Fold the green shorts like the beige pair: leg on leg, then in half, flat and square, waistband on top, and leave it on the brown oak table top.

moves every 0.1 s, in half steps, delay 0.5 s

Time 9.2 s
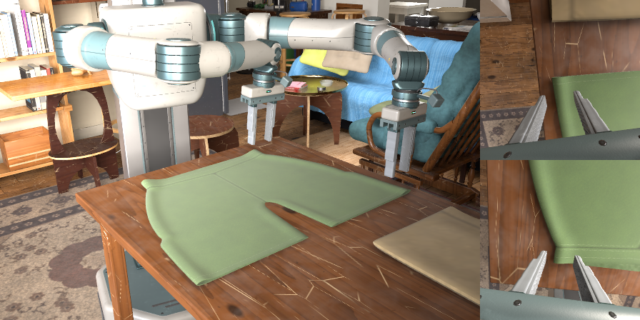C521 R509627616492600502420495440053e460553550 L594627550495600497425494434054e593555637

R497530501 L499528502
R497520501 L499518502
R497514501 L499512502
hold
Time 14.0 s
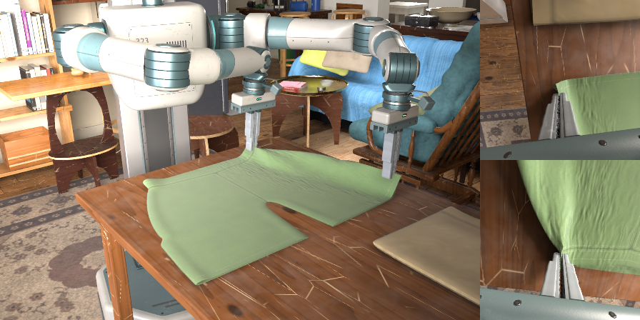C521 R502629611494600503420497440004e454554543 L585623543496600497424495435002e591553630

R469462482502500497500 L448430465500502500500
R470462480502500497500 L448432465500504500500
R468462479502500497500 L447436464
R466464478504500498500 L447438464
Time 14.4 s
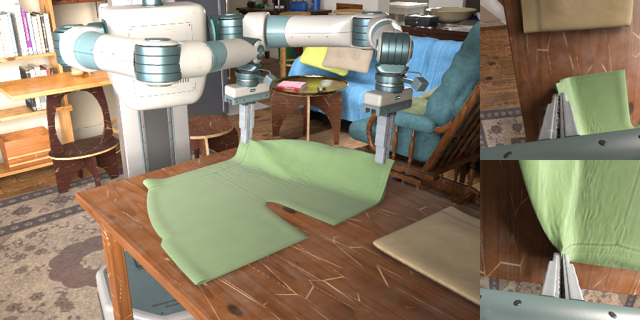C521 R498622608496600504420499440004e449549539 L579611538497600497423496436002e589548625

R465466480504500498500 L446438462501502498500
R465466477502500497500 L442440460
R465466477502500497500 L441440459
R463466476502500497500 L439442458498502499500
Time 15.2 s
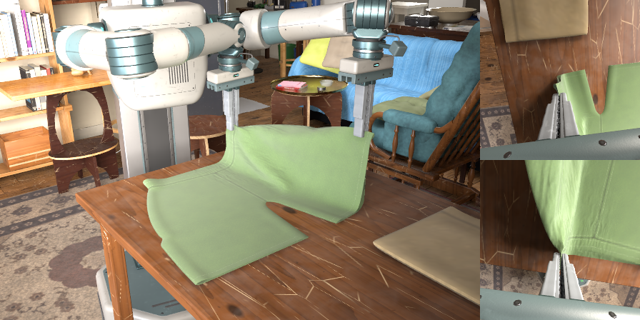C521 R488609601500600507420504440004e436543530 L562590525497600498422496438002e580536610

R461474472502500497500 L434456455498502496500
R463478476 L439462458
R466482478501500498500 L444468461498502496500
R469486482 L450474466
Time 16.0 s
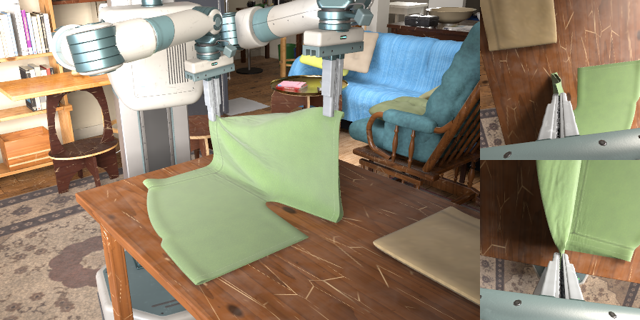C521 R476600592503600509420508440004e420539522 L542574511499600497420497440002e565527593

L484496491
R494500499
hold
hold
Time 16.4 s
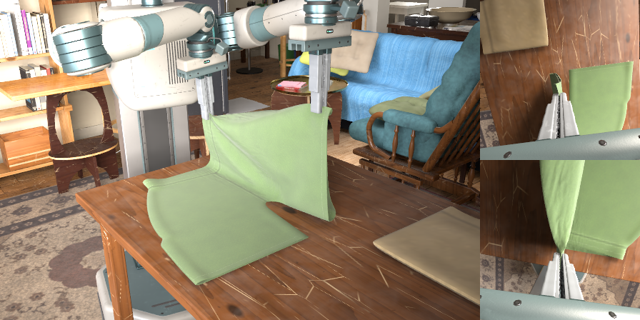C521 R473598589504599509420509440004e415539519 L536571506499600495420497440002e560525589

hold
R497502501501500498500
hold
hold
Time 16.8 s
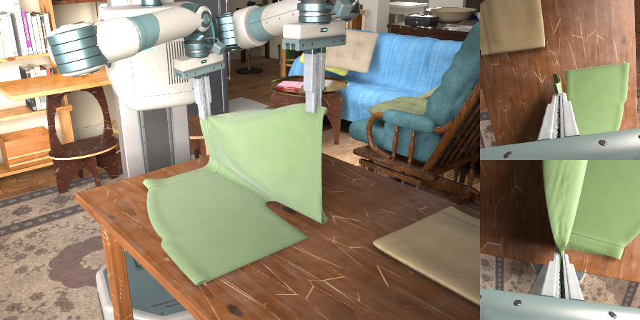C521 R472598588504599509420509440004e414539519 L534571505500600495420497440002e558525588

R498500503
hold
hold
hold
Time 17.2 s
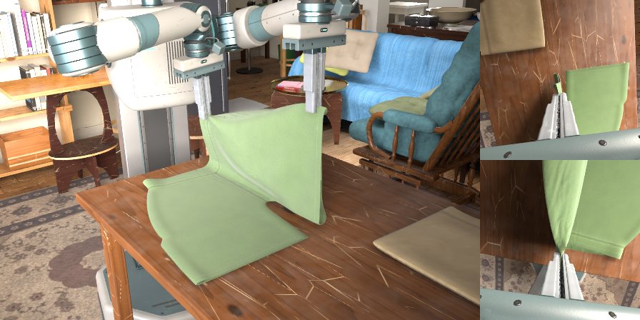C521 R472598588505599510420509440004e413539519 L534571505500600495420497440002e558525588

hold
hold
hold
hold
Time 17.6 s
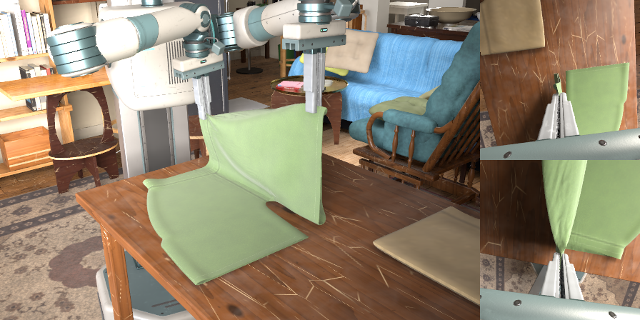C521 R472598589505599510420510440004e413539519 L534571505500600495420497440002e558525588

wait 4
R497502501 L496500502
L495500501
R496502500 L492500498499500497500
R492502498 L487502495498502496500
R489502496501500498500 L483504490
R484504491 L476506486497502498500
R481506489502500497500 L472508481497500498500
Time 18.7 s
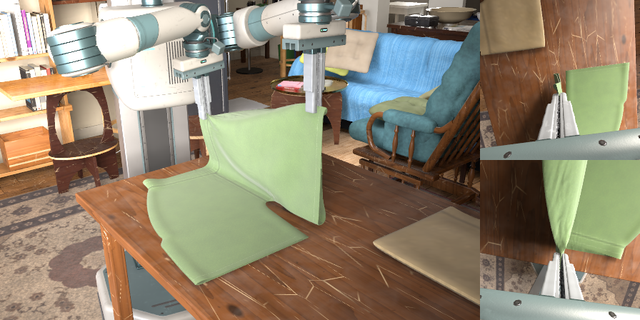C521 R472598588505599510420510440004e413539519 L534571505500600495420497440002e558525588

R478508487 L465512477497500498500
R476510486502500497500 L460516474496500495500e465496473
R472512484502500497500 L454522471496502495500e461500468
R471514483503500495500 L450526466494502494500e458498469
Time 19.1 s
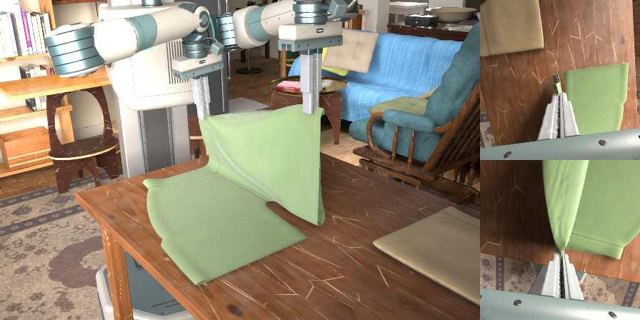C521 R470598588505599510420510440004e411539518 L532571503501600494420497441002e557524586

R468518479503500495500 L445530463494502494500e454506464
R466520478505500496500 L444536461495502493500
R465522477505500496500 L441540459493502492500
R465524477504500493500 L441542459494502490500
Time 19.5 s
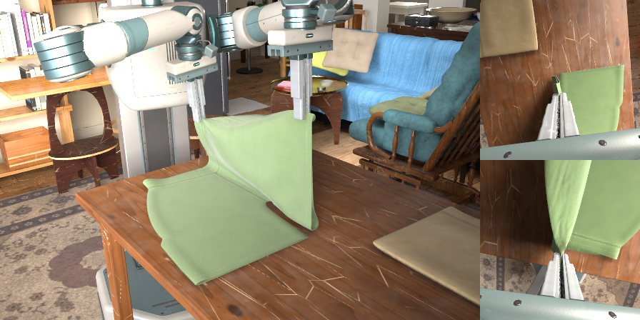C521 R467599585507599511420512441004e406542516 L526574499503600492419498441002e553525583

R465526477504500493500 L441546461493502489500
R466526478504500493500e428526493 L443546462493502489500
R468528479503500495500e428524493 L445548463493502489500
R470528480503500495500 L447548464494502490500
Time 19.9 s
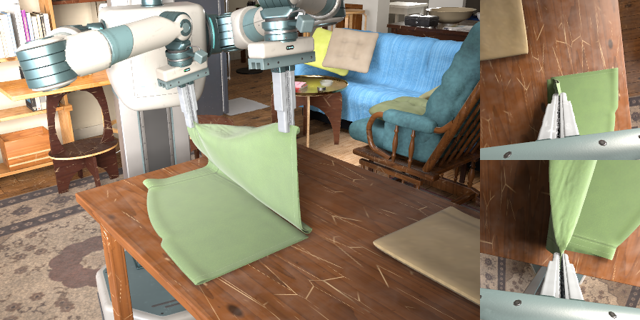C521 R462602581509599513421515441004e396546514 L517579492507599490419499442002e546526577

R469530482504500493500 L450550466494502490500
R470528480504500493500 L451550465494502490500
R471528483504500493500 L452550467494502490500
R472530484503500495500 L453552470494504490500
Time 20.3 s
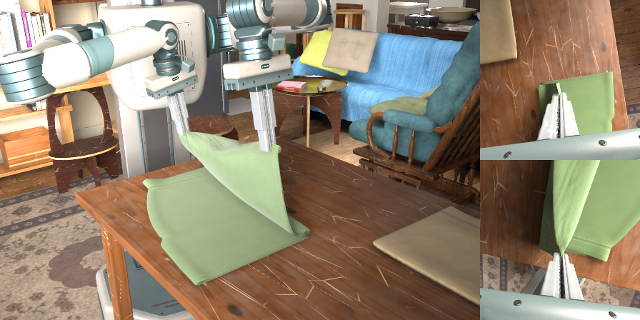C521 R456606577513598515422520441004e385551512 L508586486512598486418502442002e537529572

R475530483503500495500 L455554469495504488500
R475532483503500495500 L457554470495504488500
R474532485504500493500 L457556470494502490500
R474534485504500493500 L457560470494502490500
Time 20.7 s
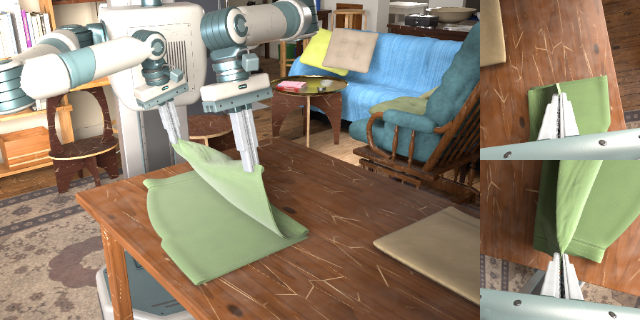C521 R451611574517597518422524442004e373557512 L500595480518597484418505443002e528533566

R476536486504500493500 L459562471496502491500
R477536484504500493500 L458564473496504491500
R479538485 L461564475
R480536486503500495500 L465564477497502494500
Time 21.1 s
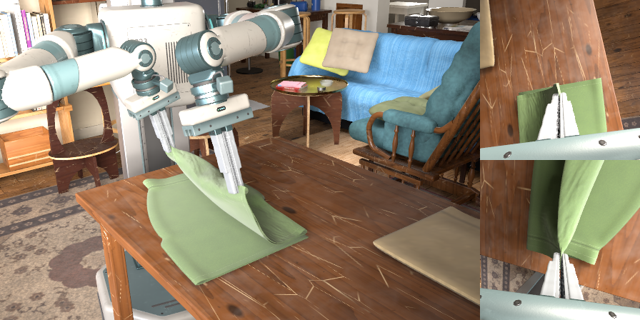C521 R447616571520596519423527442004e363562513 L493603474523595481417509444002e518538562

R483536490503500495500 L468562479497502494500
R484534491503500495500 L472560481
R485532494503500495500 L477554484498502496500
R488528493e467508513 L482550487
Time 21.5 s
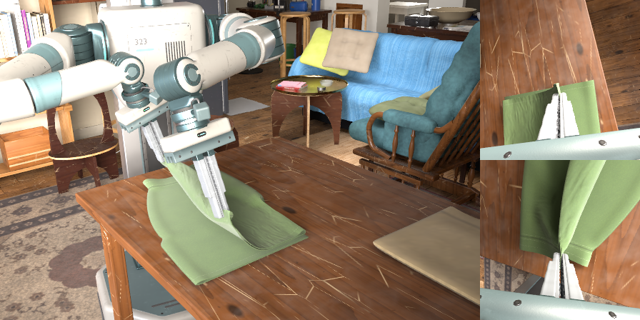C521 R443621568523595522424532443004e353568516 L485614469528594479417512445002e506545559

R490526497504500498500e468506511 L486544492498502499500
R495522497502500497500 L490538494
R496520500 L490532497498502499500
R497516501501500498500 L494526499
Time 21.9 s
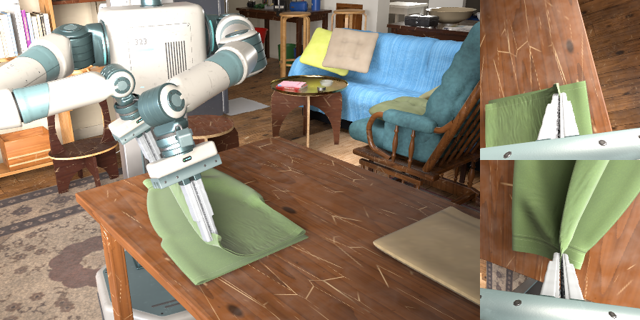C521 R440627566526594523425535443004e345573519 L480624465530593478417514446002e496552557

R499512502 L497520501
L499514502
hold
R501502503
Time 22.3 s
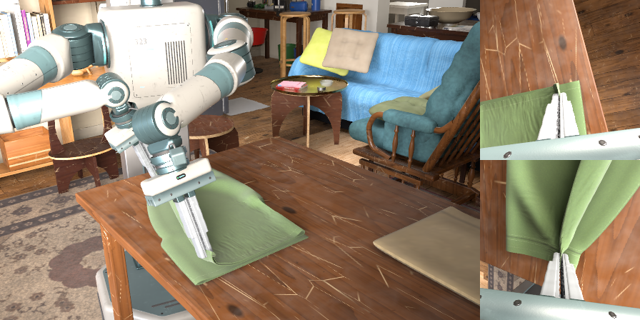C521 R439631565527593525426537444004e341574521 L478630464530593478417514447002e490557557

hold
hold
R501502503
hold
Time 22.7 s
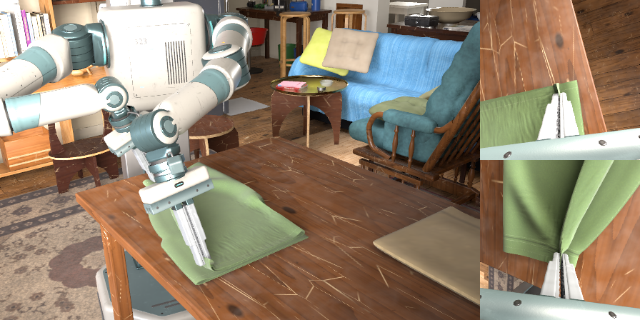C521 R439632565528593525426537444004e340575521 L478633463530593478417514447002e488559557

R504502505
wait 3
R501502503
hold
hold
R501502503502500497500
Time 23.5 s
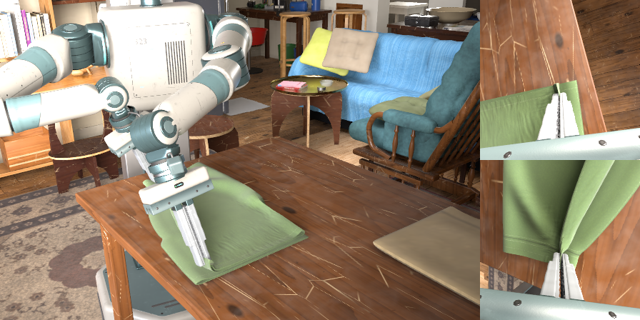C521 R439632565528593525426537444004e341575521 L477633463530593478417514447002e488559557

R501502503503500495500
R501502503508500491500 L502502504501500498500
R500502504513500486500
R500504504518498481500
R498504503521498475500 L502502504499502497500
R499504502523498472500 L502504504500502496500
R501502503523500472500 L504504505
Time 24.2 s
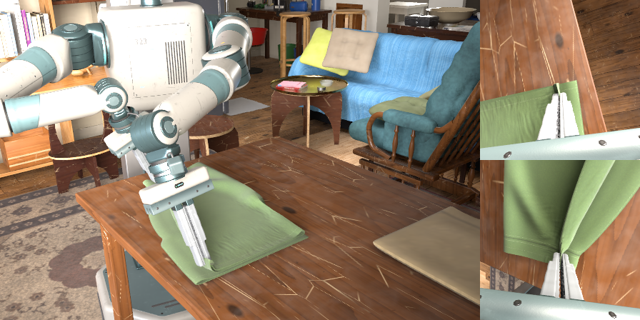C521 R439632565530592526427540445004e339576522 L478633463530593478417515447002e488559557

R501502503524498470500 L504504505500500496500
R499502502523498472500
R499502502521498473500
R499502502518500478500 L502502504499500497500
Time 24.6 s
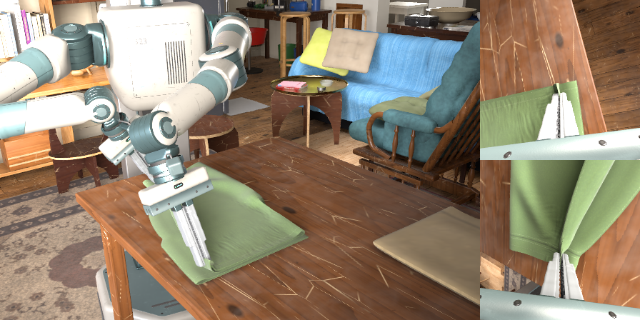C521 R439633565540584536433554449004e328579528 L478633463532592478417516447002e486560557

R501502503512500484500
R502500501508500491500
R502500501505500496500 L504502505
hold
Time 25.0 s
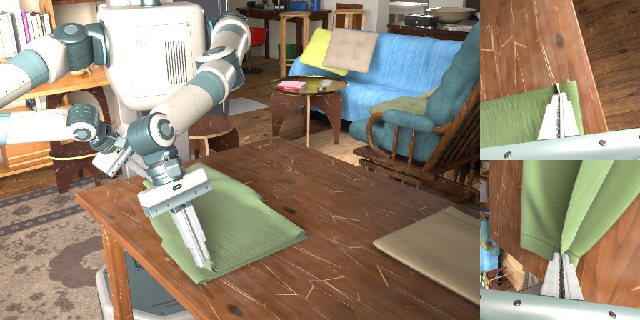C521 R438633565552571547443570457004e319582535 L478634463533592478417518447002e485560558

hold
hold
hold
hold
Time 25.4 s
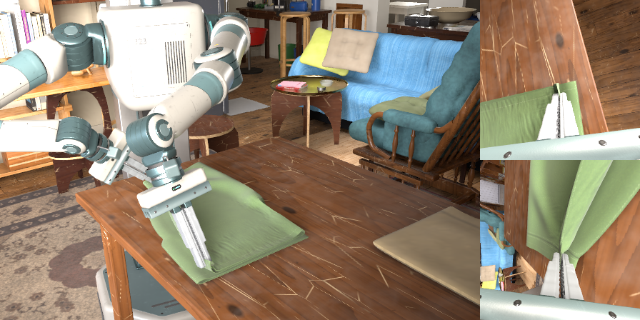C521 R438633565557565551448576461004e316584537 L478634463534591478417518447002e484561558

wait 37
R501500505500500500510 L499502502499500502510
R503498506500500500518 L496500500498500503522
R504494505 L490500497496500507500
R502492504500500500506 L486496496493500508510
R498492499 L485494494491500511500
R493494496 L485494494490500513500
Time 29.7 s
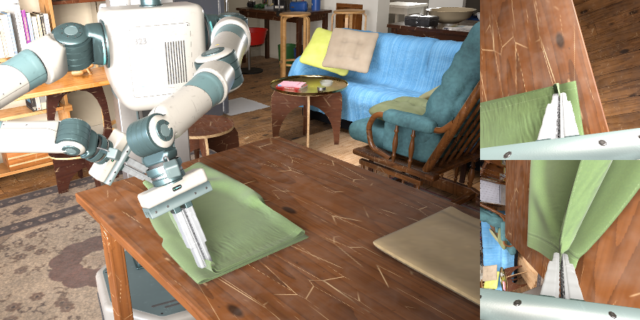C521 R438633565557564551448576461014e316584537 L478634463534592478417518447012e484561558

R484494488e485482505 L483492490489500515500
R477496484e479478509 L479490488489500515500
R470496480497500501500 L476484486488500516500
R466494478496500502500 L474480485488500516500
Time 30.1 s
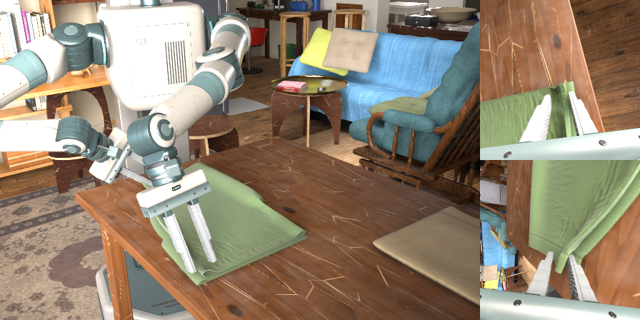C521 R439631565557564551448577462028e316584537 L476634462530592476417513446034e486560557

R466488475493500508500 L479472485489500515500
R467480476491500511500 L479466488491500511500
R471470478489500515500 L482456494492500509500
R473462482487500518500 L487448502
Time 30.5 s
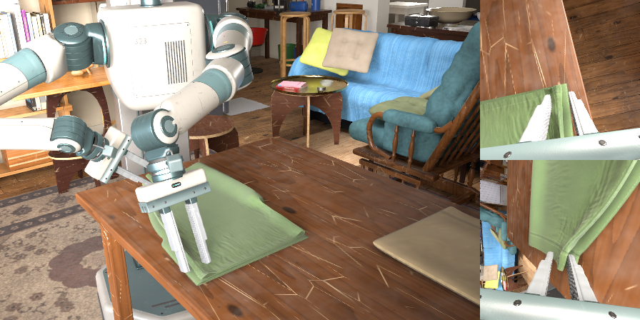C521 R435630563557564551448576462028e313581539 L473632459523593470416504446034e491558557

R480454486486500520500 L492442509
R486452492486500520500 L496442514
R493464496489500515500 L497458512499502502500
L499476509
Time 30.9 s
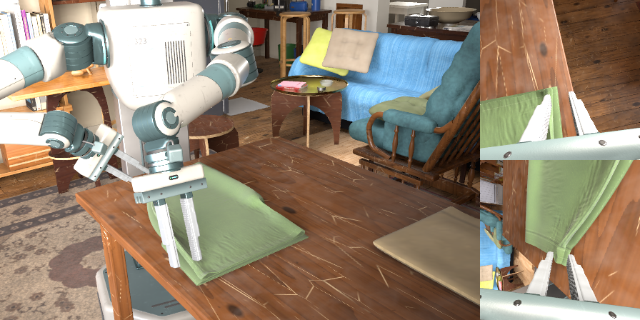C521 R430627559554569548445572458028e310577540 L469627457516592465416495446034e494556557

hold
hold
hold
hold
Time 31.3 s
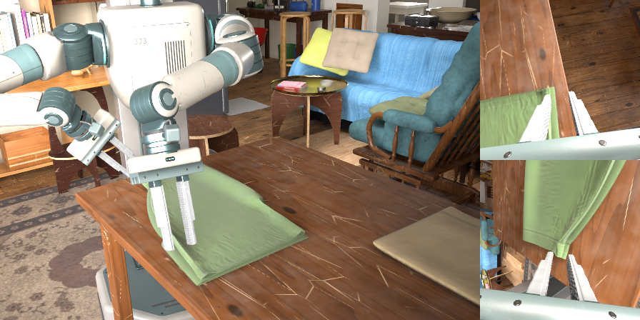C521 R427620556546578543438563454028e312571537 L468618458515592464416493446034e498550558

R501502503
hold
L504502505
L506502506
hold
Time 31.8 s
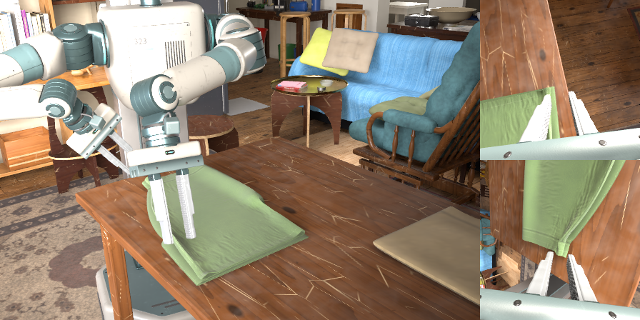C521 R427619556545579542437562453028e312571537 L468617458515592464416492447034e499549558

hold
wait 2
R501496503 L500496504
R501486503e501478498 L500486504e491486499
R501472503e501464498 L500470504e491470499
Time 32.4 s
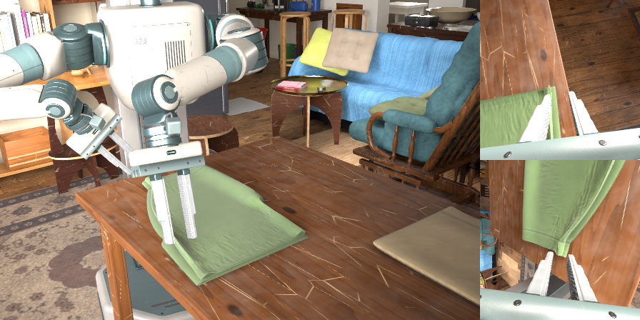C521 R427619556545579542437562453028e312571537 L468617458515592464416492447034e500549558

R501456503e501448498 L502454504e491454499
R501444503e502442497 L502442504e491444499
R501440503e502444497 L502438504e491444499
R501448503e502450497 L501446503e489450498
R501458503e501456498 L501456503e489458498
R502460501e503458499 L501460503e489460498
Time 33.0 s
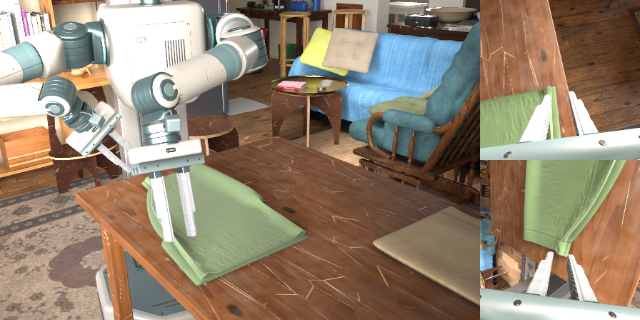C521 R427616556545579542437562453028e312566536 L468614458515592464416492447034e500545558

R502452501e503450499 L501452503e491452499
R501446503e503444499 L501446505e491446499
R501448503e501444498 L501446505e491446499
R501456503e501450498 L501454505e491454499
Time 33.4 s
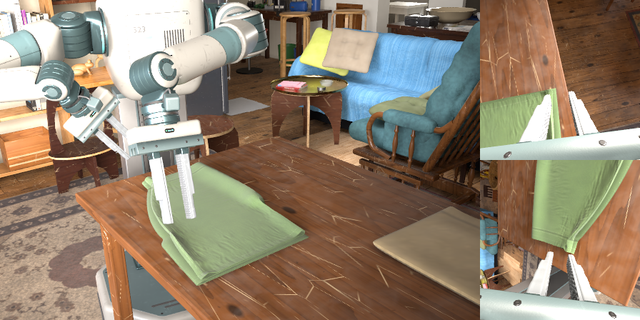C521 R427607556545579542437562453028e312558536 L468605458515592464416492447034e500537558

R501462503e501456498 L501460503e489460498
R501464503e503458499 L501464503e489462498
R501458503e503454499 L501458503e491456499
R501452503e503448499 L501450505e491450499
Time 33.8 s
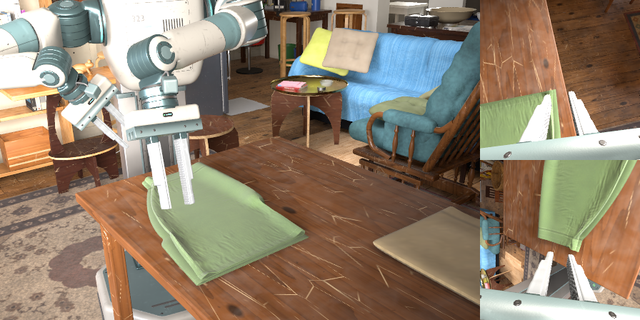C521 R427599556545579542437562453028e312550536 L468597458515592464416492447034e500529558

R502452504e501448498 L501450505e491450499
R502454504e501450498 L501452505e491454499
R501456503e503452499 L502456504e491454499
R501460503e503452499 L501460503e489456498
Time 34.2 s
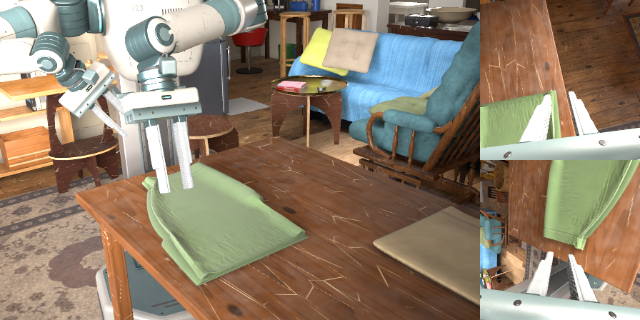C521 R427592556545579542437562453028e312543536 L468590458515592464416492447034e500522558

R501468503e502456501 L502468504e489462498
hold
hold
hold
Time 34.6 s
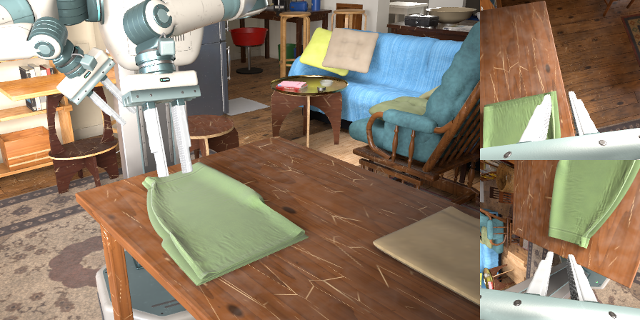C521 R427584556545579542437562453028e312535536 L468582459515592464416492447034e500514558

hold
hold
hold
L504498509500498500500
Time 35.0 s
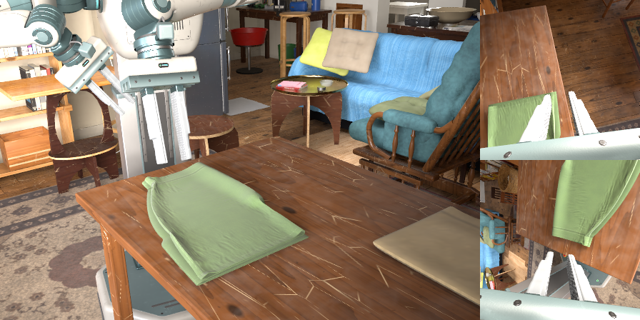C521 R427579556545579542437562453028e312530537 L468577458515592464416492447034e500509558

R501502503499502502500 L506498513
R503506502501506503500 L512500523501494503500
R503510502501510505503 L520500533500492504503
R504514505502514508500 L528500547500488507500
R504518505504518509500 L533500559500486507500
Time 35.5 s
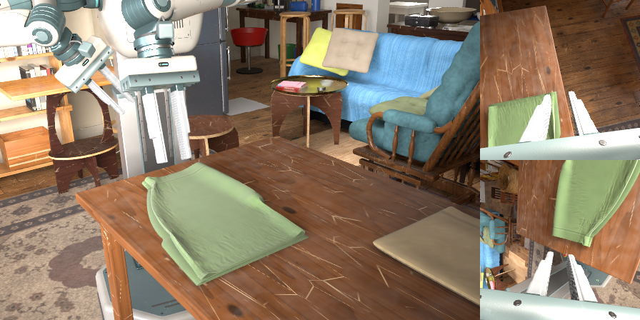C521 R427579556545579542437562453028e312530537 L468577458515592464416492447034e500509558

R504522505505522512500 L539502571502484508500
R502526504505526515504 L542504582503480511500
R504530505506530517500 L549506595504476514500
R506532506507534520503 L552506606504474516504
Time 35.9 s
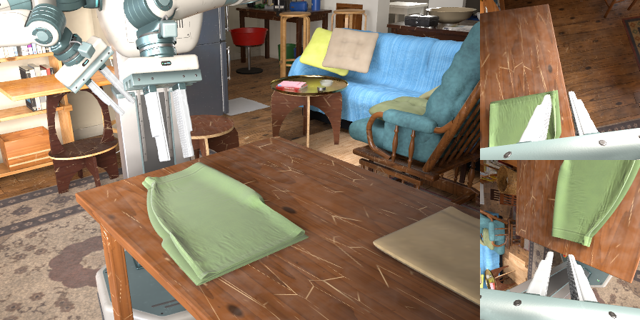C521 R427580556545579541434561455031e312530536 L470577462515592465418491444037e507508559

R508536507507538520500 L554508617504470516500
R507538508508540523503 L553510623506468517505
R507540508508542523500 L550512629506468517500
R506540510509542524503 L544514627506468517500
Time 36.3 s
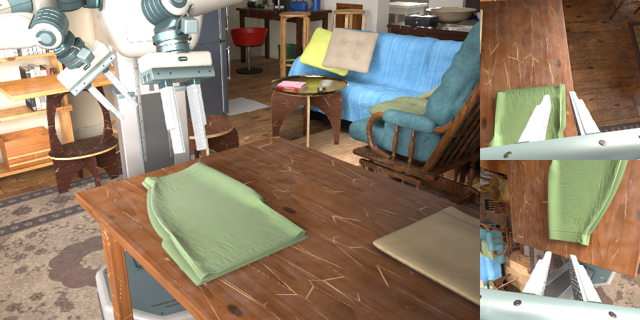C521 R427584556545581538425557466035e313531536 L476577473513593466424488436037e523506563

R508538509508544523500e530508480 L539518627506466517500
R508538509508544523500 L534518624506466517503
R510536510509544521500 L527520620506466517500e575506558
R511536513510544519504 L519520618505466519500
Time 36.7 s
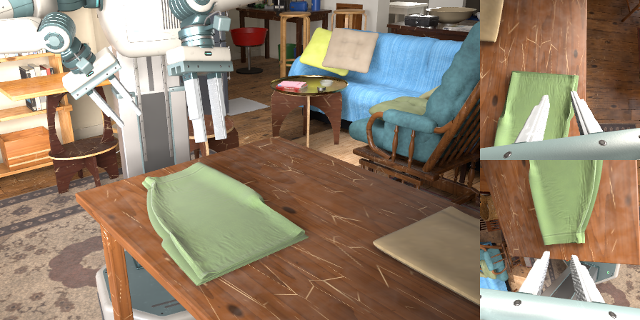C521 R428589557542585532414548485041e315533535 L485579491510595470437482424042e541505571

R512534516509544517500 L513522614505466519500
R513534517508544514500 L505522611506466517503
R515532518509544512500 L498524607506466517500
R514534520509546512504 L491526603506466517500
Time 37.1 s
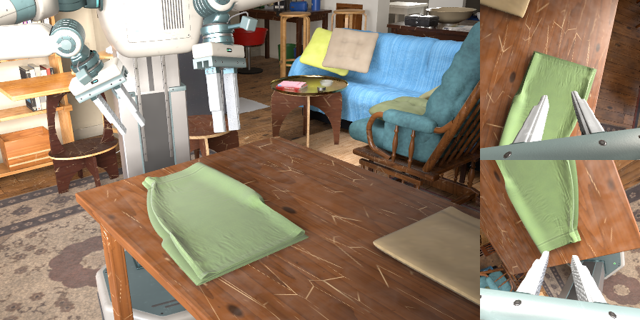C521 R429596558538589526408537510044e320536532 L491581511506596473454479414045e556507581

R514532520509546512500 L482526598505466519500
R514532520509546512500 L475528594505466519503
R516532521509544512500e537526492 L466528594505464519500
R516532521509544512503 L458532591506462517500
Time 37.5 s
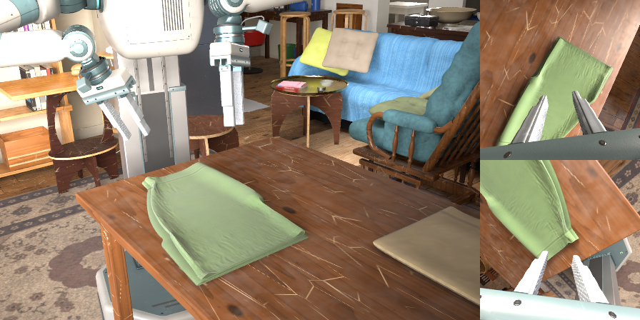C521 R431601560536591522410527534048e324541530 L493584529501597476473477406048e565510589

R515532518509544512500 L452538595507458520500
R513534517507544511500 L446546596507456520500e498552503
R513534514506536510500 L445554598507454520500
R513534514504528509500 L443558599507454520504
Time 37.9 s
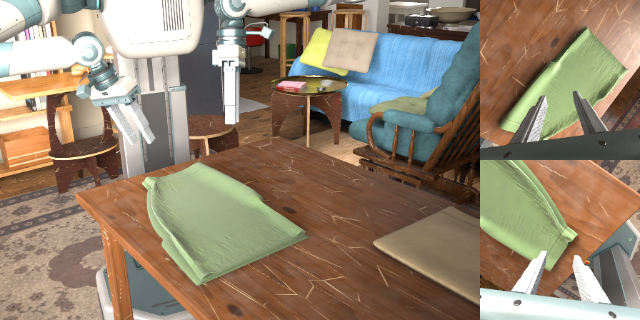C521 R434606563534592518420519557052e329547530 L490588544495597478494478403051e570516595

R514536513500516507500 L445566595507454520500
R512536511499508506500 L445568591507454520500
R512536511497502505500 L449570579506458517500
R510534510 L455570566505466515500e480590514
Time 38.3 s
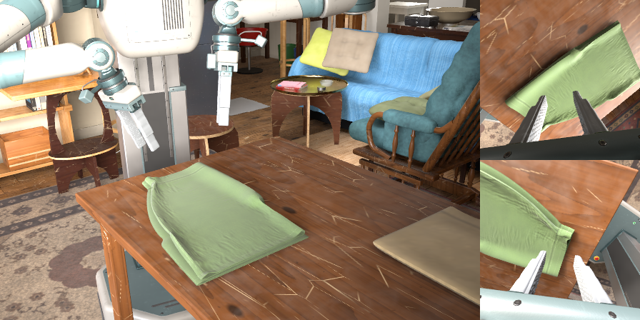C521 R436611566532594514436510576055e335553529 L482594559490597479520481404051e570524596

R508532509498500503500 L461568551503478511500
R507528508 L467566541
R506524506496500502500 L471562534
R506522506 L475556527
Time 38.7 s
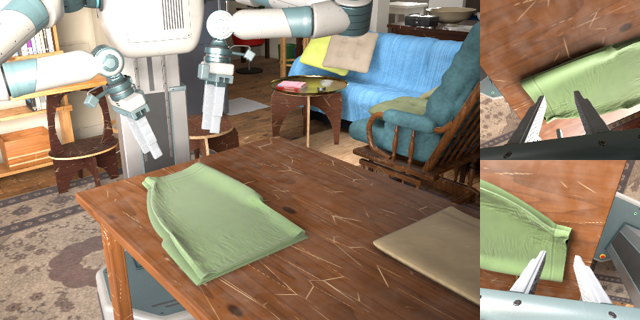C521 R438617568529595512443507582055e340558530 L474605574485597479546488412055e567541597

R504518505 L480548518
R502516504 L485540514
R502510504 L490528510
R502508504 L492520507
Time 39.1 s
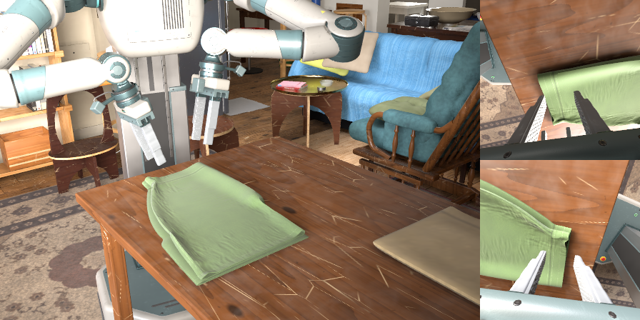C521 R439622569527595511443507582055e342561530 L467615583482596479557493418055e563554599

hold
hold
hold
hold
